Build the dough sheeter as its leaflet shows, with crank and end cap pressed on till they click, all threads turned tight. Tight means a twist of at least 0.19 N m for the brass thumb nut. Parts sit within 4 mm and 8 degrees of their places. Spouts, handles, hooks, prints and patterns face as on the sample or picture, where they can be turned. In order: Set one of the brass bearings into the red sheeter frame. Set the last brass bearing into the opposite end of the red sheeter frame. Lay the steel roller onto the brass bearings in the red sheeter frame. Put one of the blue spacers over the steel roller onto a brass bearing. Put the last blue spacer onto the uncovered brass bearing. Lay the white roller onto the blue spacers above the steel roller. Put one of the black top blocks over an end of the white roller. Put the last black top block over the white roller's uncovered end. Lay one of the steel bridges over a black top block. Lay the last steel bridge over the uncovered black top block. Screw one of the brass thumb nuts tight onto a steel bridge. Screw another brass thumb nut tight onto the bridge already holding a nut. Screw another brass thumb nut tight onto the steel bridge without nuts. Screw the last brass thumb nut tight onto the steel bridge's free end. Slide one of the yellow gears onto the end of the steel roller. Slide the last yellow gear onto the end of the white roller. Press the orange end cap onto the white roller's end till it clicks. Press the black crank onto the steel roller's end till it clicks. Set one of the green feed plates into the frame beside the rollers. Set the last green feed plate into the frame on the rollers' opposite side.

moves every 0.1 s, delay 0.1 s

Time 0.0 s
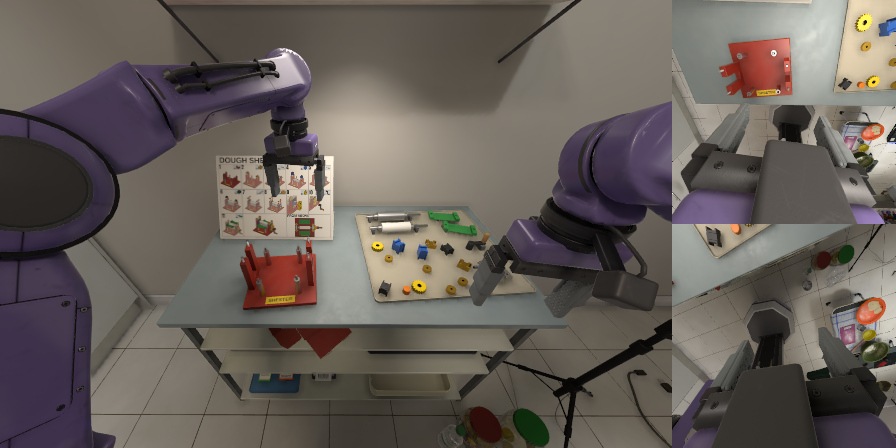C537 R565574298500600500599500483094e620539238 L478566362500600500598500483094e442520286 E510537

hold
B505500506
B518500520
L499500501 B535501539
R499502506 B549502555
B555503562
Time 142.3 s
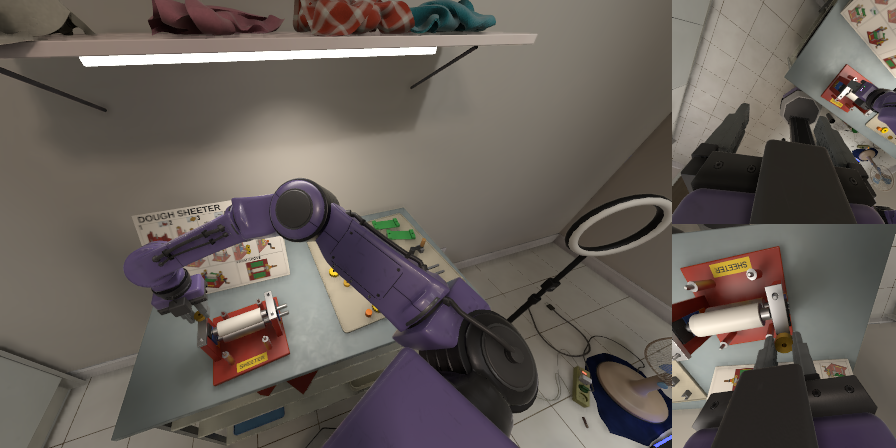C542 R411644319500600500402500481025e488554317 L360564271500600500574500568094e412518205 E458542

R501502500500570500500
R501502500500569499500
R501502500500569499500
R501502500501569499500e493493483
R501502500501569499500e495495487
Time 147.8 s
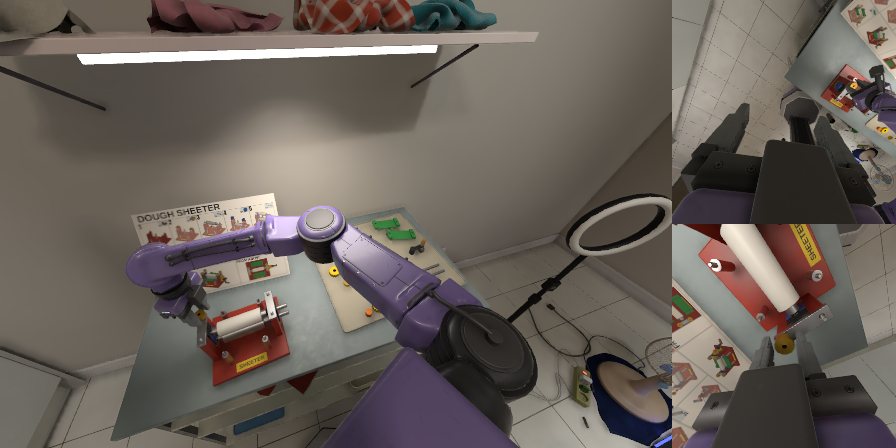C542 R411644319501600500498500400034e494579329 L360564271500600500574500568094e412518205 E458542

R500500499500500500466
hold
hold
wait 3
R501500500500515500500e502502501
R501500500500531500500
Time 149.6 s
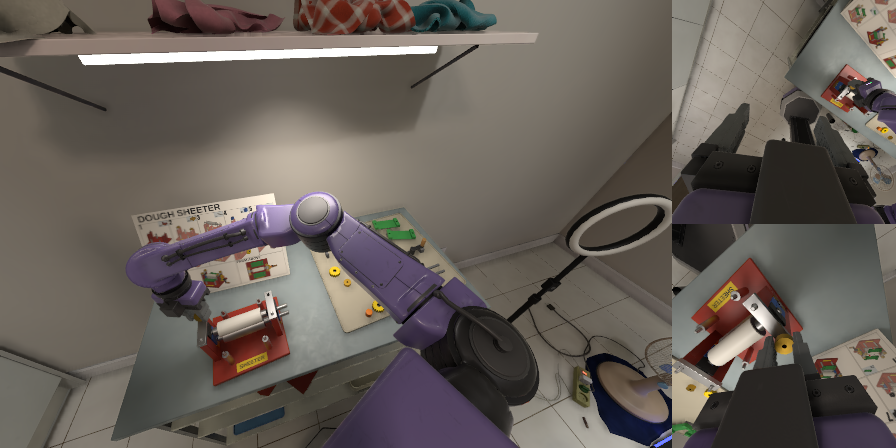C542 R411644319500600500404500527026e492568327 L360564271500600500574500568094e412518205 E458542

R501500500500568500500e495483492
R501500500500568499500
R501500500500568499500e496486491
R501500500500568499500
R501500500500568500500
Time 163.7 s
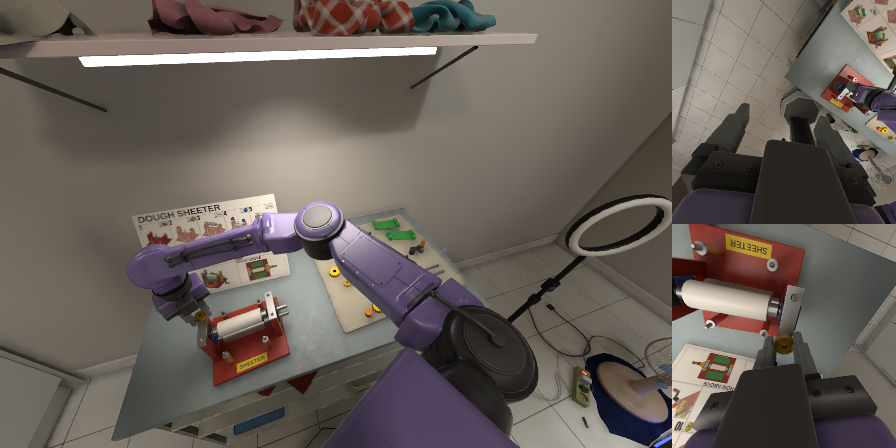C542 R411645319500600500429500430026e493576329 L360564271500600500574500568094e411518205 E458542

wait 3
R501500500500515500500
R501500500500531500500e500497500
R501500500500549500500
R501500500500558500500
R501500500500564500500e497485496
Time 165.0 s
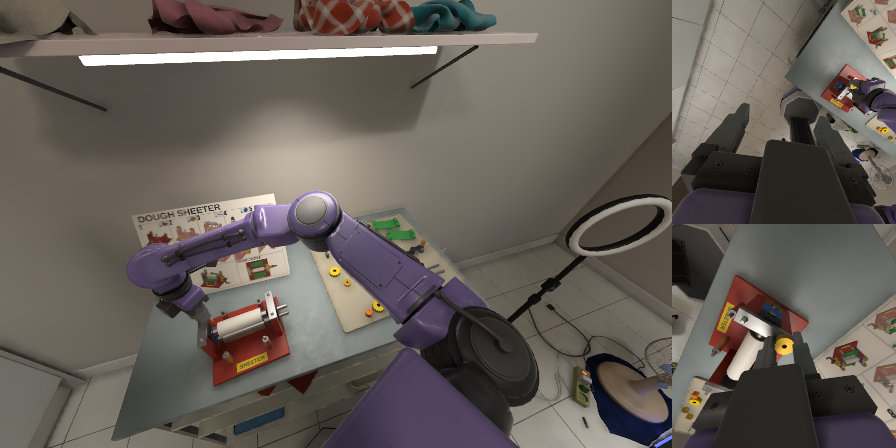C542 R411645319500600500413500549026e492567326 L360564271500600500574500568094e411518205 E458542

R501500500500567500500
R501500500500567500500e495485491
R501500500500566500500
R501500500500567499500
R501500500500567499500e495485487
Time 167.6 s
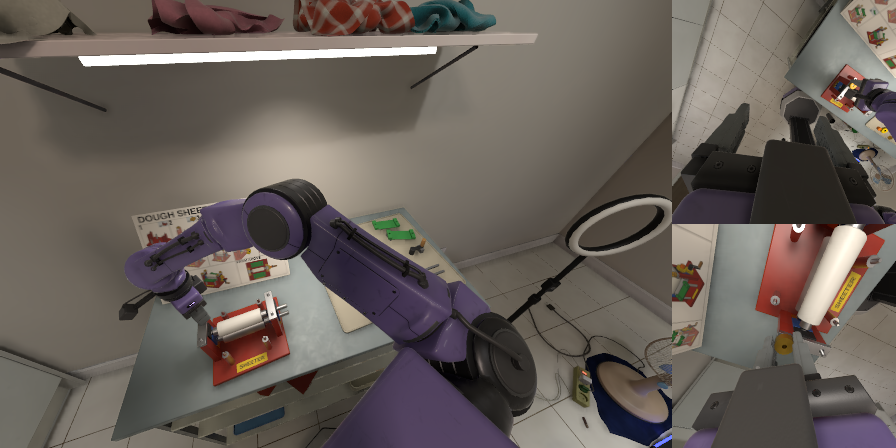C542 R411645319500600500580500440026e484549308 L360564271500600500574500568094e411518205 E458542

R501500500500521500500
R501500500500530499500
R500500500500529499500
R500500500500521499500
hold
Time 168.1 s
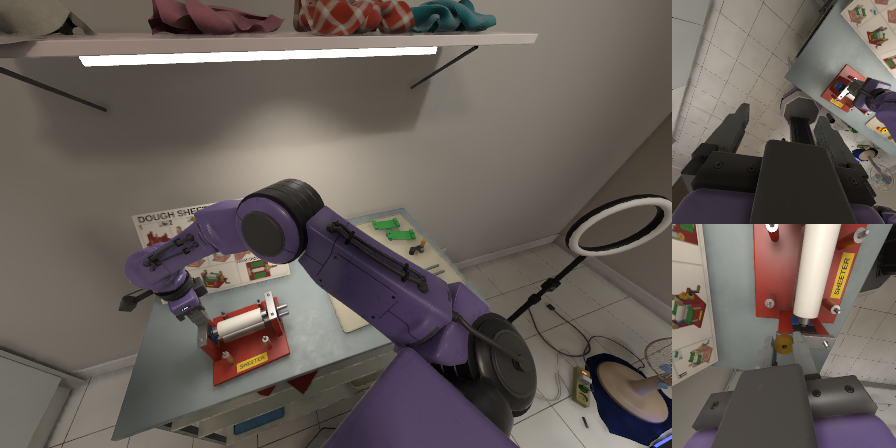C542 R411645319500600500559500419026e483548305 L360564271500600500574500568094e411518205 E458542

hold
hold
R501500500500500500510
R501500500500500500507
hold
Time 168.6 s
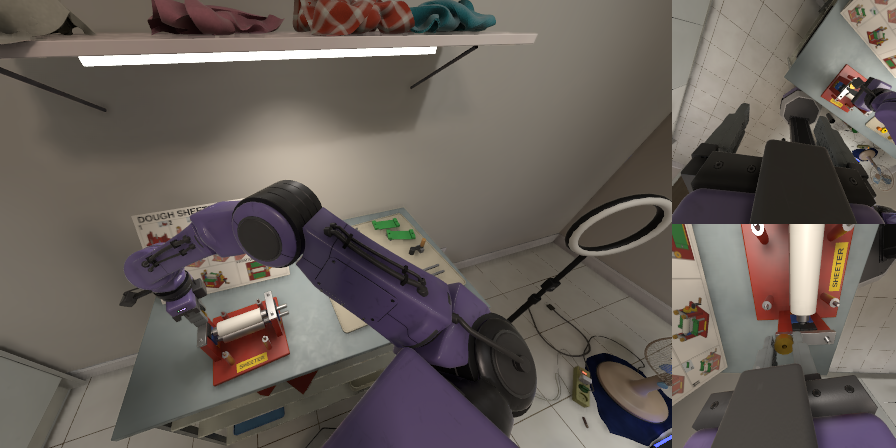C542 R411645319500600500551500414036e482548304 L360564271500600500574500568094e411518205 E458542

R500499500
hold
hold
hold
R500500500500487500500e502502507
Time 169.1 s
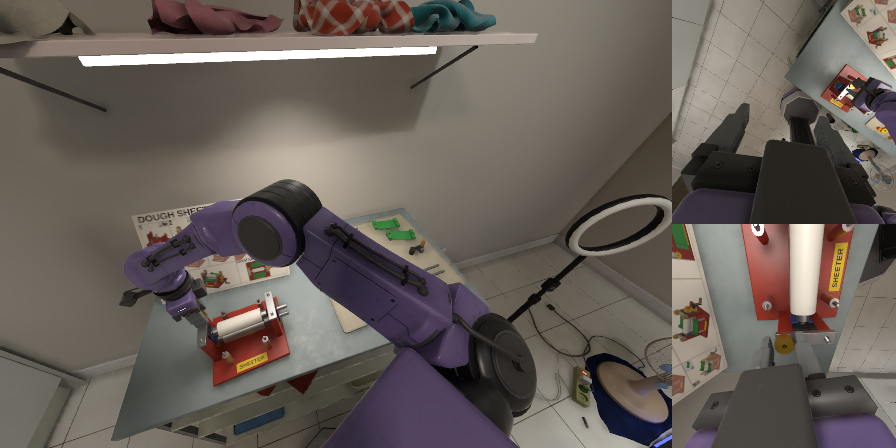C542 R411645319500600500551500414033e482548304 L360564271500600500574500568094e411518205 E458542

R500500500500472500500
R500500500500455500500
R501501500500446500500
R501500500500441500500e507507517
R501500500500439500500
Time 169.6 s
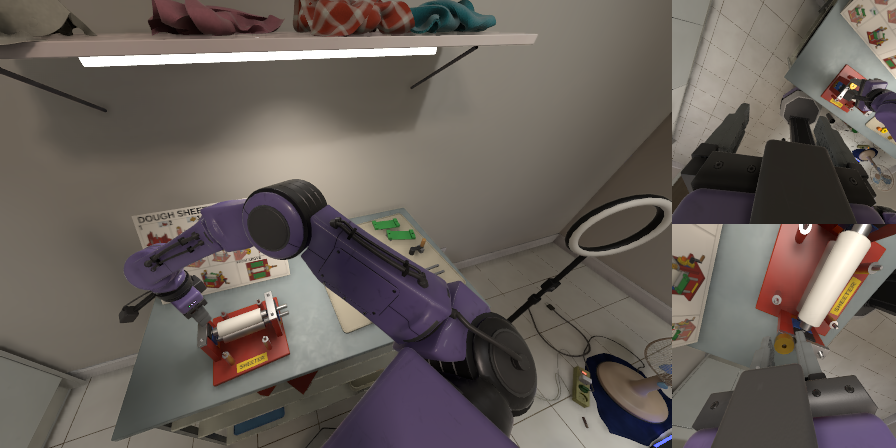C542 R411645319500600500588500453033e484549308 L360565271500600500574500568094e411518205 E458542

R500500500500439500500
R500500500500439500500
R500500500500439499500e507513517
R500500500500438499500
R500500500499439500500
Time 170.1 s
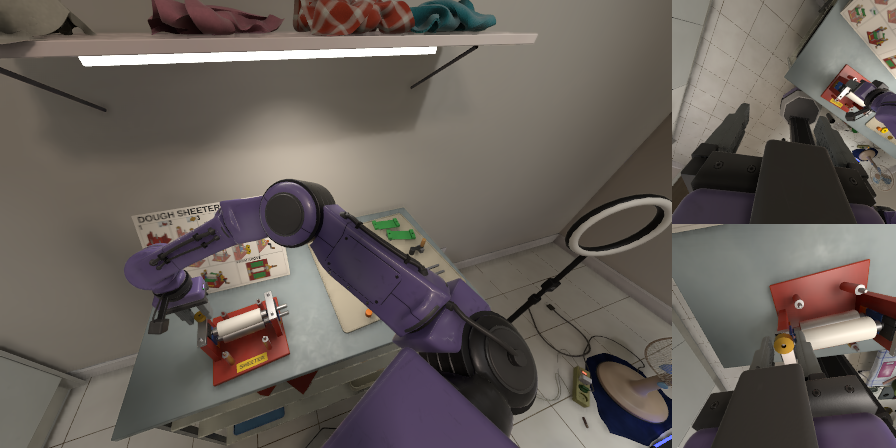C542 R411645319501600500586499551033e487555317 L360564271500600500574500568094e411518205 E458542

R500500500499440500500
R500500500499446500500
R500500500500455500500e504510509
R500500500500472500500
hold
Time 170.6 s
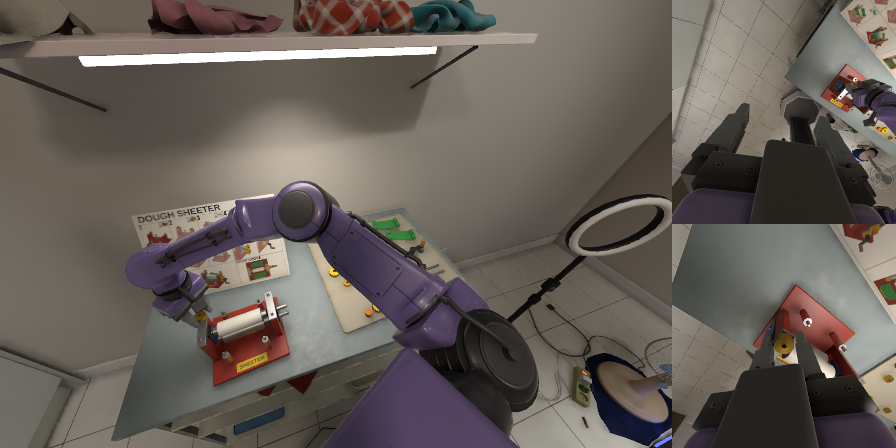C542 R411645319500600500531500595033e489558320 L360564271500600500574500568094e411518205 E458542

hold
R500500500500500500467
hold
hold
hold
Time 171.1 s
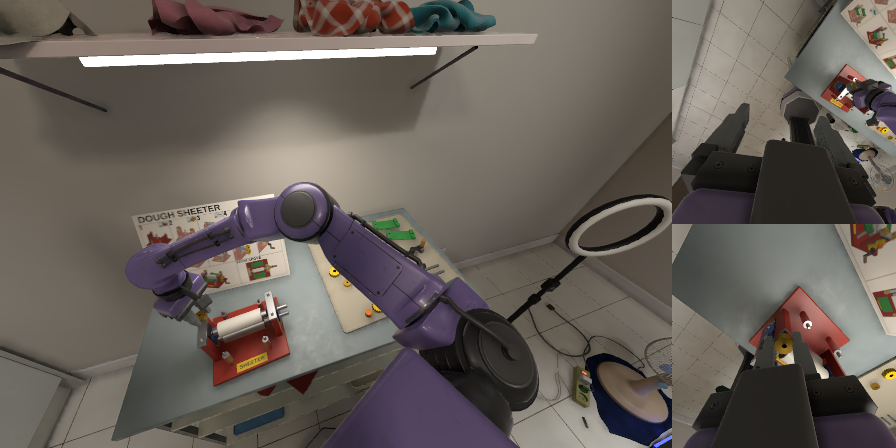C542 R411645319500600500524500597026e489559321 L360565271500600500574500568094e411518205 E458542

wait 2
R500500500500515500500
R500500500500531500500
R501500500500549500500e496490491
R501500500501558500500
R501500500501564500500
R500500500501566500500e494488485
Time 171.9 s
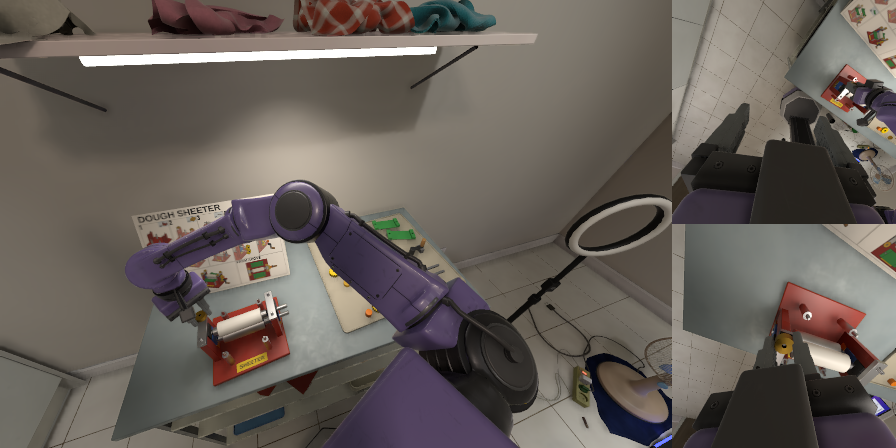C542 R411645319500600500574500568026e487555317 L360564271500600500574500568094e411518205 E458542

R500500501500567500500
R500500501500567500500
R500500501500561500500
R501500501501552500500
R501500500501533499500
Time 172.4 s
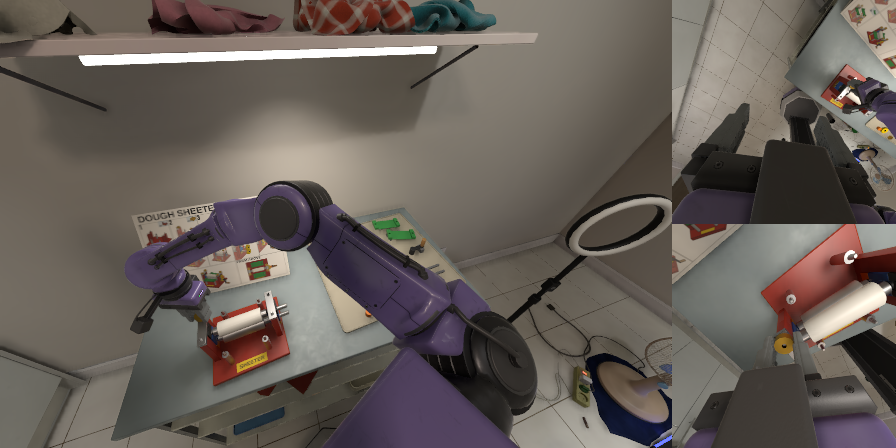C542 R411645319500600499599500487027e485551312 L360564271500600500574500568094e411518205 E458542

Re499499497
R501500500500505500500
hold
hold
R501500500500511500500
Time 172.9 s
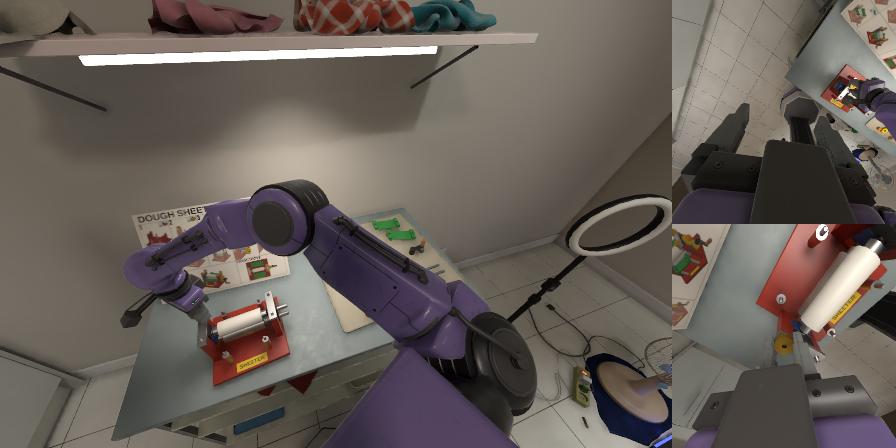C542 R411645319500600500591500459026e485550310 L360564271500600500574500568094e411518205 E458542

R501500500500522500500
R501500500500530500500
R501500500500530500500
R501500500500521500500
hold
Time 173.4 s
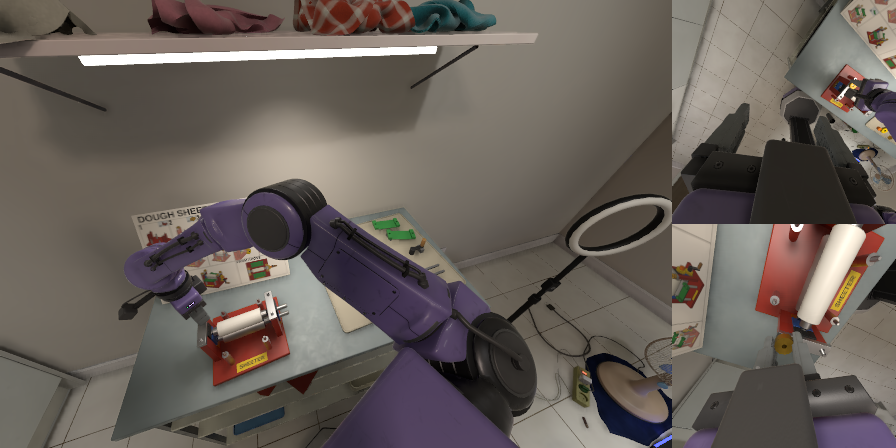C542 R411645319500600500577500436026e484549307 L360564271500600500574500568094e411518205 E458542

hold
hold
hold
R501500500500502500510
R501500500500502500508
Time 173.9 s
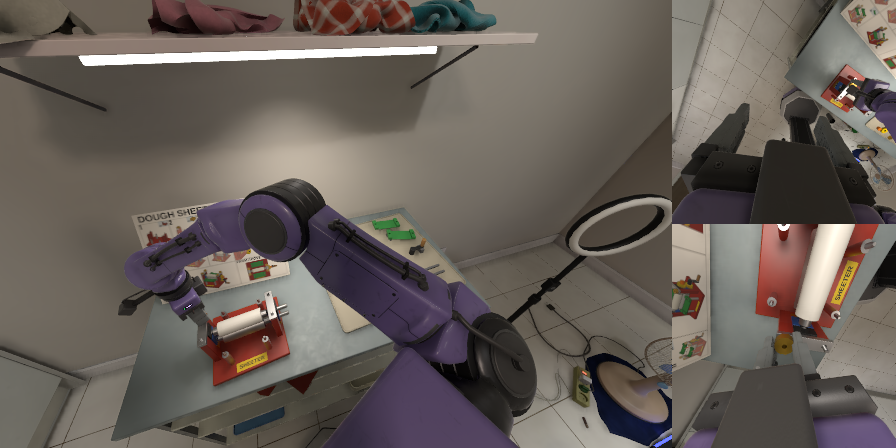C542 R411645319500600500570500429036e483549306 L360564271500600500574500568094e411518205 E458542

hold
hold
hold
hold
R500494500
R501487500500499500500
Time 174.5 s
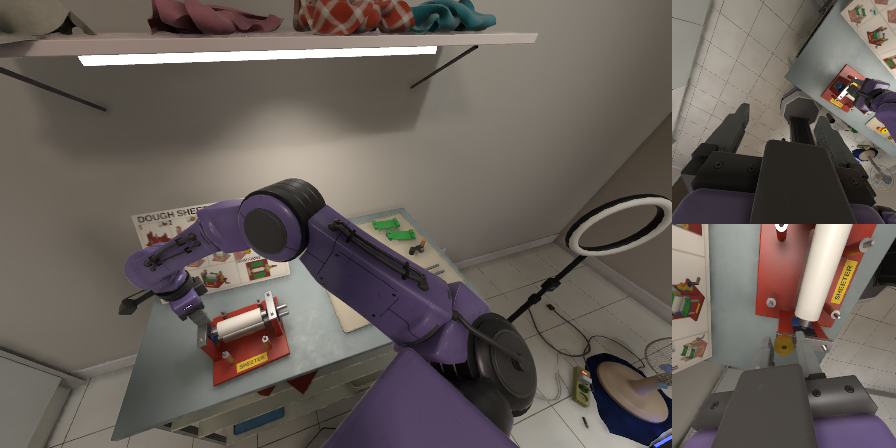C542 R411645319500600500569500428034e483548306 L360564271500600500574500568094e411518205 E458542

R505477503500496500500
R513473506500491499500
R524476512500483500500e524476515
R537485517500474500500e532476523
R551494524500464500500e541478532
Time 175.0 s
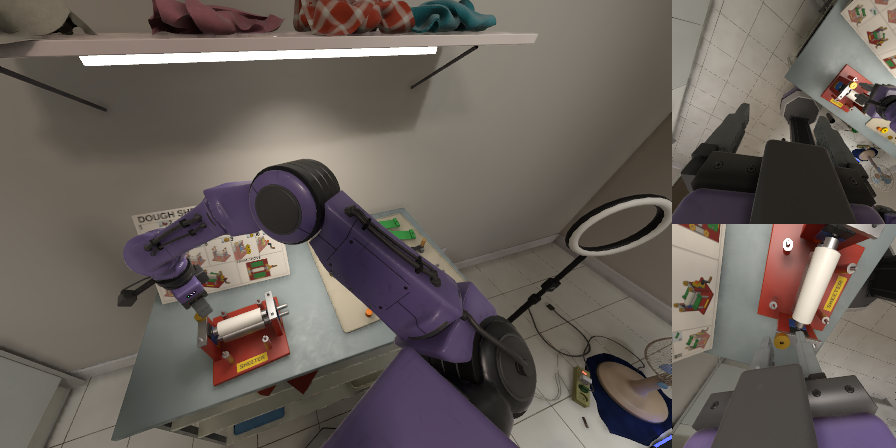C542 R418636323500600500581500441034e491540310 L360564271500600500574500568094e411518205 E458542

R561499529500456499500e549481536
R568502532500451499500e557486540
R570504533500449499500
R571506533500448499500
R572508533500448499500e569506535
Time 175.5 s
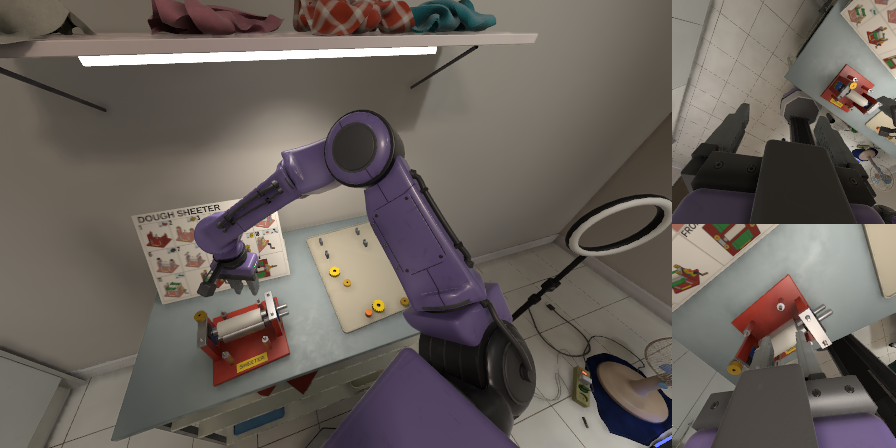C542 R443636334500600500600500501034e510534323 L360564271500600500574500568094e411518205 E458542

R572510534500448499500e573514533
R572511534500449499500e576521529
R572513534500449499500
R572515534500449499500
R571517533500449499500e575536508
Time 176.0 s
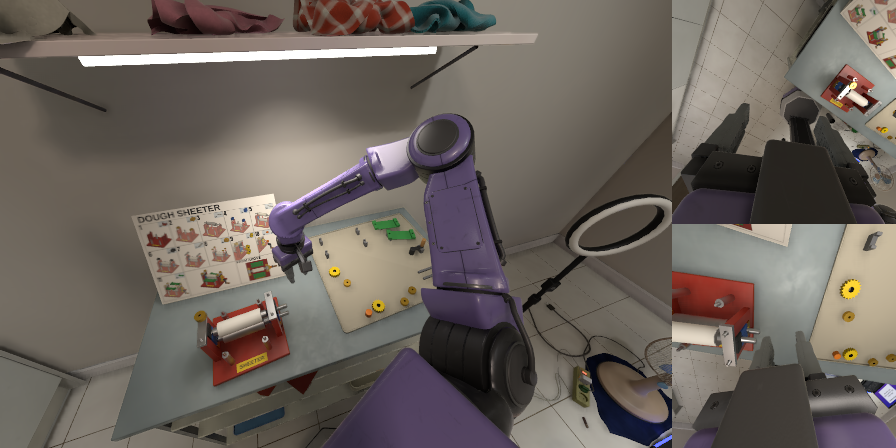C542 R474640349499600500570501572034e542540337 L360564271500600500574500568094e411518205 E458542

R570520533500450499518e573541501
R566524531500453498500e566544496
R560530528500458498500e554545493
R547537522501467498500
R535543516501476499500
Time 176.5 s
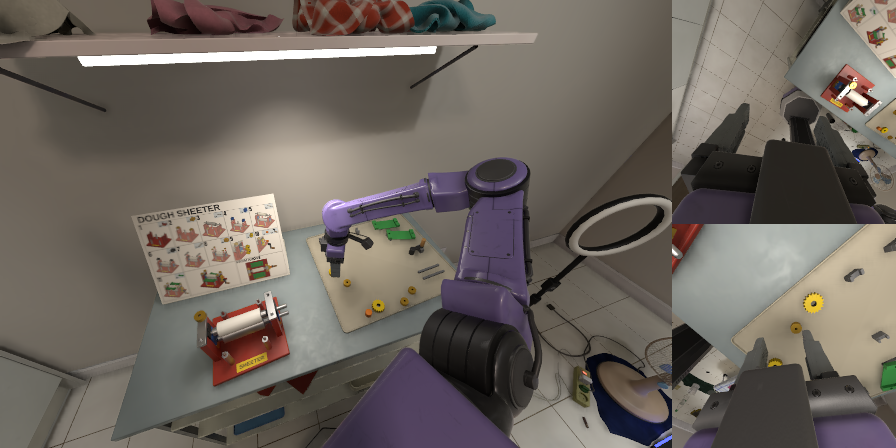C542 R504652363499600499501501600052e576561337 L360564271500600500574500568094e411518205 E458542

R522543510501485499500
R512538506500492499500
R505528502
R502518501
R501509500
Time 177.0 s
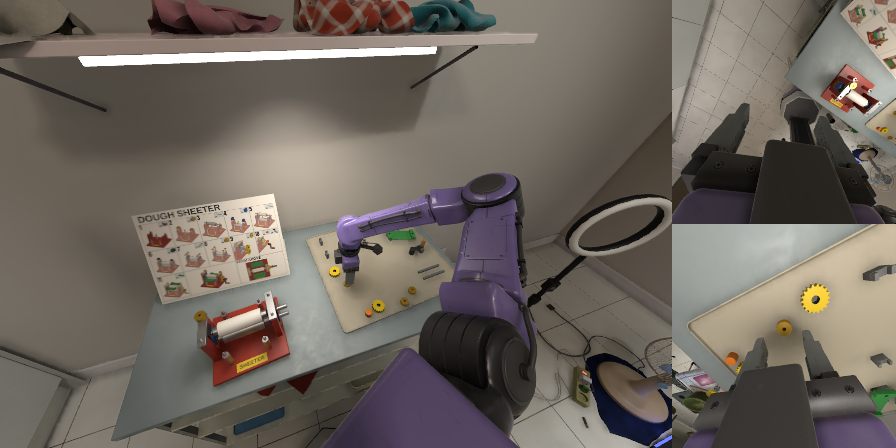C542 R510667365500600499487501599052e575565338 L360564271500600500574500568094e411518205 E458542

hold
hold
R500500500
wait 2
R500505500
R500511500
R500520500
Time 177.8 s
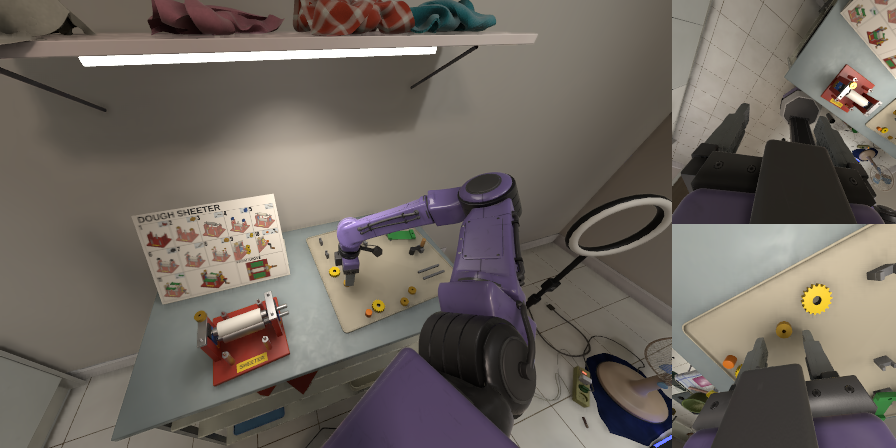C542 R510669366500600500487500599052e573566339 L360564271500600500574500568094e411518205 E458542

R499524500
R499522500
R500516500e493506504
R500508500
hold
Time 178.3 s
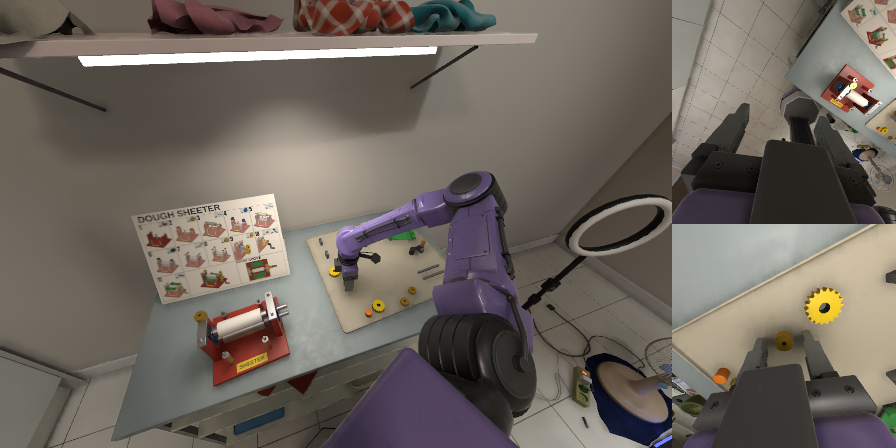C542 R510677366500600500487501599052e568567341 L360564271500600500574500568094e411518205 E458542

R500500500
hold
hold
R500500500500500500460
R500500500500500500460
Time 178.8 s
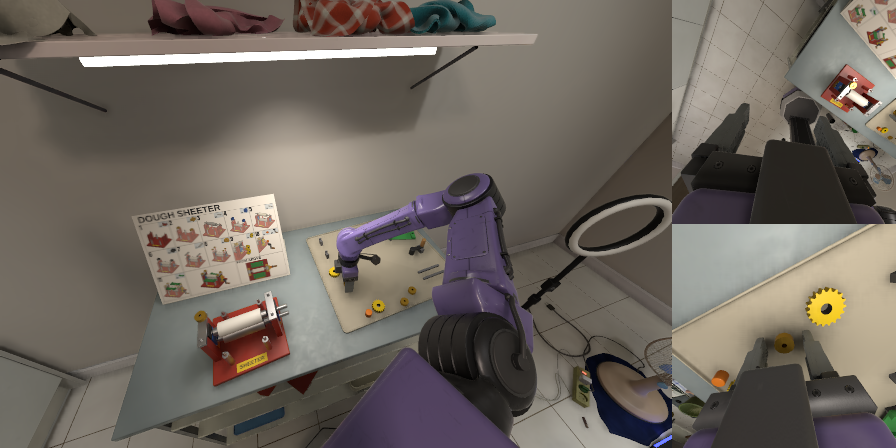C542 R510678366500600500487500599031e568568342 L360565271500600500574500568094e411518205 E458542

R500500500500500500469
hold
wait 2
R500494500
R500487500
R500474500
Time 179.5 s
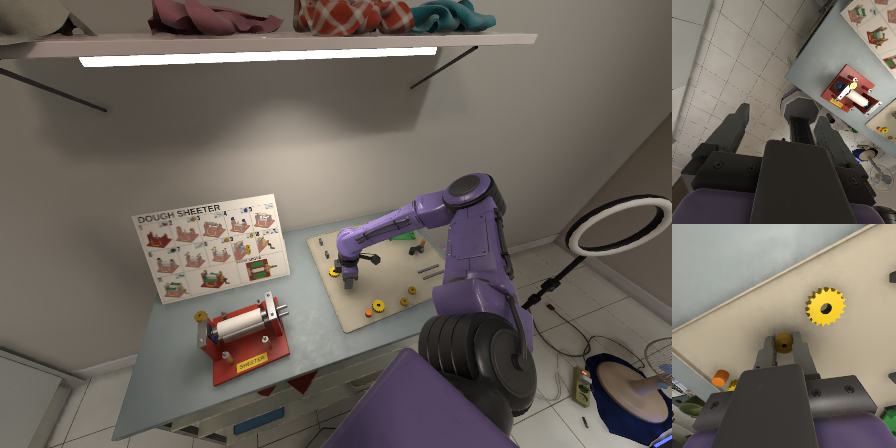C542 R510676366500600500487500599026e569567341 L360565271500600500574500568094e411518205 E458542

R500462499
R498448498500501500500e525493486
R496441497500503499500e524495486
R493444495500507499500e516493489
R488453492500512498500e503486495
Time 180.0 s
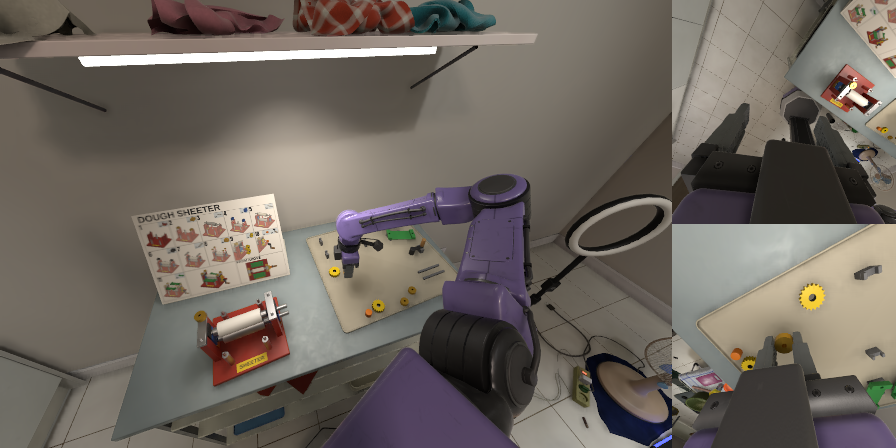C542 R509655365500600500491500600026e579565336 L360564271500600500574500568094e411518205 E458542

R481467488501518498500e488477501
R474478483501524498500
R465484477502533498500
R456484471503540498500
R448481466504547499500e438453501
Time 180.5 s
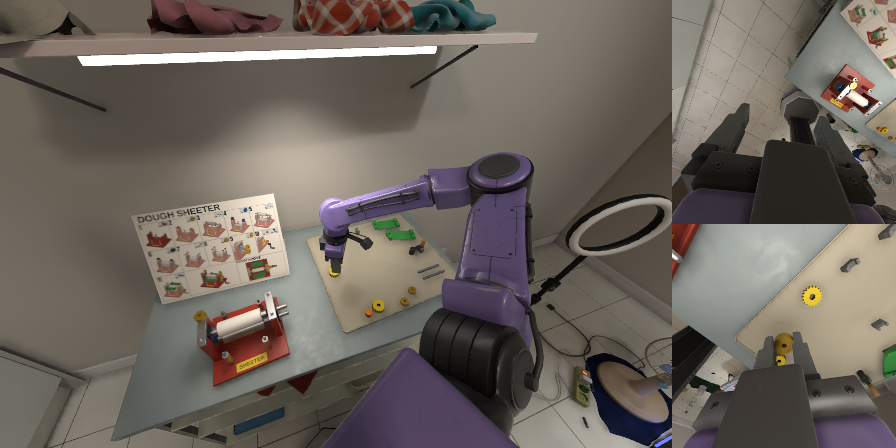C542 R499645358503600502524498597026e572555337 L360564271500600500574500568094e411518205 E458542

R443480463504552500500e433456495
R441479460504554501500e431460488
R439480460504555502500e429462480
R438482459505555503500e430466473
R436485459505555504500e431472467
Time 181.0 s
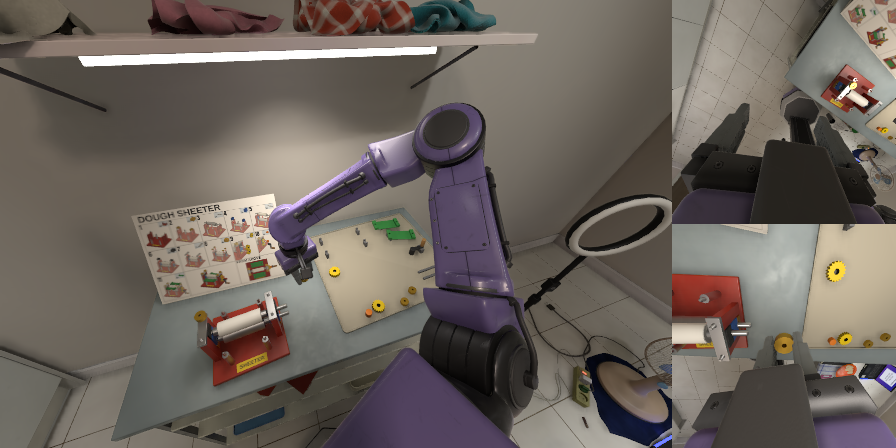C542 R474636342507600505586492551026e542535334 L360564271500600500574500568094e411518205 E458542

R435490458504554505500e432480463
R435495458503554506500e435488460
R435499458502553506500e438495459
R436500459501552507500e443501458
R439500461500548506500e450506461
